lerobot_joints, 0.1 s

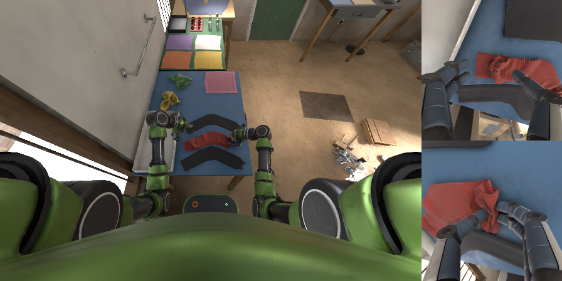R joints 7 -3 100 61 -84 102, 490 -123 779, 11 35 -93, -29 -88 -37, 13, tips 0 -15 144, 12 14 145, -12 15 145. L joints 2 1 114 39 -91 126, 497 153 852, 4 -8 -100, 47 -88 9, 66, tips 0 42 146, 12 -41 147, -12 -41 147. Torso joints 589. Base. Head 0 63. Camera 95 0 1575, 45 0 -89, 0 -100 0
{"right_j1.pos": 6.9, "right_j2.pos": -2.6, "right_j3.pos": 99.8, "right_j4.pos": 60.6, "right_j5.pos": -83.6, "right_j6.pos": 101.7, "right_grip.pos": 10, "right_thumb_x.pos": 0.0, "right_thumb_y.pos": -15.1, "right_thumb_z.pos": 144.2, "right_index_x.pos": 11.5, "right_index_y.pos": 14.2, "right_index_z.pos": 145.4, "right_middle_x.pos": -11.5, "right_middle_y.pos": 15.1, "right_middle_z.pos": 145.1, "left_j1.pos": 1.7, "left_j2.pos": 1.4, "left_j3.pos": 113.7, "left_j4.pos": 39.4, "left_j5.pos": -90.7, "left_j6.pos": 125.8, "left_grip.pos": 53, "left_thumb_x.pos": 0.0, "left_thumb_y.pos": 42.0, "left_thumb_z.pos": 145.5, "left_index_x.pos": 11.5, "left_index_y.pos": -41.4, "left_index_z.pos": 146.7, "left_middle_x.pos": -11.5, "left_middle_y.pos": -41.4, "left_middle_z.pos": 146.6, "t1.pos": 589.5, "forward.pos": 0.0, "left.pos": 0.0, "turn_left.pos": 0.0, "pan.pos": 0.0, "tilt.pos": 63.1}

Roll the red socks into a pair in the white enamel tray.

{"right_j1.pos": 6.8, "right_j2.pos": -2.7, "right_j3.pos": 99.8, "right_j4.pos": 60.4, "right_j5.pos": -83.5, "right_j6.pos": 101.7, "right_grip.pos": 6, "right_thumb_x.pos": 0.0, "right_thumb_y.pos": -12.2, "right_thumb_z.pos": 143.3, "right_index_x.pos": 11.5, "right_index_y.pos": 12.6, "right_index_z.pos": 145.5, "right_middle_x.pos": -11.5, "right_middle_y.pos": 13.6, "right_middle_z.pos": 145.1, "left_j1.pos": 1.7, "left_j2.pos": 1.4, "left_j3.pos": 113.7, "left_j4.pos": 39.4, "left_j5.pos": -90.7, "left_j6.pos": 125.8, "left_grip.pos": 52, "left_thumb_x.pos": 0.0, "left_thumb_y.pos": 42.3, "left_thumb_z.pos": 145.5, "left_index_x.pos": 11.5, "left_index_y.pos": -40.5, "left_index_z.pos": 146.7, "left_middle_x.pos": -11.5, "left_middle_y.pos": -40.5, "left_middle_z.pos": 146.6, "t1.pos": 589.4, "forward.pos": 0.1, "left.pos": 0.1, "turn_left.pos": 0.0, "pan.pos": 0.1, "tilt.pos": 63.0}
